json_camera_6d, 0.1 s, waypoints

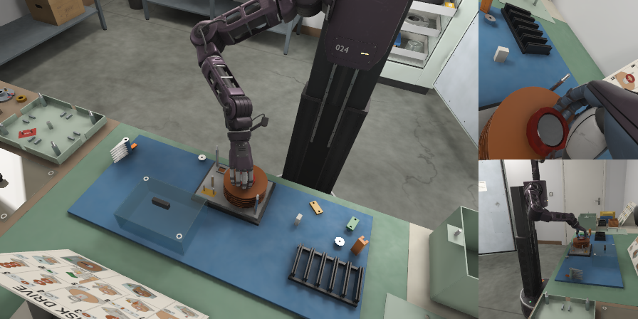R 16 51 886, -3 67 74, 13 73 -67, 44, tips 2 13 103, 20 70 106, 4 69 105, -10 61 101, -23 66 91. Base. Camera 799, 5 -67 -74
{"arm": {"position": [0.016, 0.051, 0.886], "rotation": [0.991, -0.076, 0.113, 0.133, 0.734, -0.666], "gripper": 0.044, "thumb": [0.002, 0.013, 0.103], "index": [0.020, 0.070, 0.106], "middle": [0.004, 0.069, 0.105], "ring": [-0.010, 0.061, 0.101], "little": [-0.023, 0.066, 0.091]}, "base": [0.000, 0.000, 0.000]}

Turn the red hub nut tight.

{"arm": {"position": [0.019, 0.051, 0.887], "rotation": [0.985, 0.148, -0.092, -0.171, 0.719, -0.674], "gripper": 0.000, "thumb": [0.026, 0.054, 0.087], "index": [0.016, 0.043, 0.100], "middle": [0.003, 0.056, 0.102], "ring": [-0.010, 0.062, 0.102], "little": [-0.023, 0.066, 0.091]}, "base": [0.000, 0.000, 0.000]}
